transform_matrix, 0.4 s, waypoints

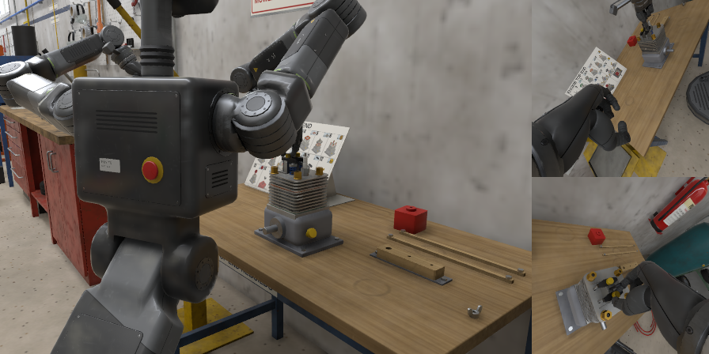R 397 -112 1007, -1 0 -100, 21 -98 0, 3, tips 15 35 125, 15 61 126, 7 45 63, -10 43 56, -22 42 51. L 412 363 1113, 0 0 -100, -50 87 1, 12, tips 17 -28 106, 17 -67 108, 6 -43 74, -10 -40 66, -21 -39 59. Base. Camera -688 -572 1233, 87 42 -24, 43 -90 -1
right matrix: 0.978 0.210 -0.006 0.397 0.210 -0.978 0.001 -0.112 -0.006 -0.002 -1.000 1.007; gripper: 0.003; thumb: 0.015 0.035 0.125; index: 0.015 0.061 0.126; middle: 0.007 0.045 0.063; ring: -0.010 0.043 0.056; little: -0.022 0.042 0.051
left matrix: -0.867 -0.499 -0.004 0.412 -0.499 0.867 0.004 0.363 0.002 0.005 -1.000 1.113; gripper: 0.012; thumb: 0.017 -0.028 0.106; index: 0.017 -0.067 0.108; middle: 0.006 -0.043 0.074; ring: -0.010 -0.040 0.066; little: -0.021 -0.039 0.059
base: 0.000 0.000 0.000

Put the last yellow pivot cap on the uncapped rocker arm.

right matrix: 0.979 0.205 0.003 0.397 0.205 -0.979 -0.004 -0.112 0.002 0.004 -1.000 1.007; gripper: 0.008; thumb: 0.015 0.032 0.125; index: 0.015 0.065 0.126; ring: -0.010 0.042 0.056; little: -0.021 0.041 0.051
left matrix: -0.874 -0.486 -0.004 0.412 -0.486 0.874 0.004 0.363 0.001 0.006 -1.000 1.113; gripper: 0.013; index: 0.017 -0.066 0.108; middle: 0.006 -0.043 0.073; ring: -0.010 -0.041 0.065; little: -0.022 -0.041 0.058
base: 0.000 0.000 0.001
